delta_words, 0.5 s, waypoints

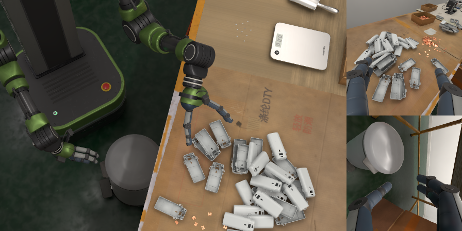R -230 1779 541, 81 58 -13, 57 -82 -9, 52, tips 0 -35 145, 12 34 147, -12 34 147. L 182 1390 527, 44 58 -69, -85 0 -53, 126, tips 0 75 145, 12 -74 147, -12 -74 147. Camera 2325, 5 92 38, 100 -5 0

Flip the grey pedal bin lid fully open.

R down 30 tipaway 0 open 1t500500500i500500500m500500500 L right 0
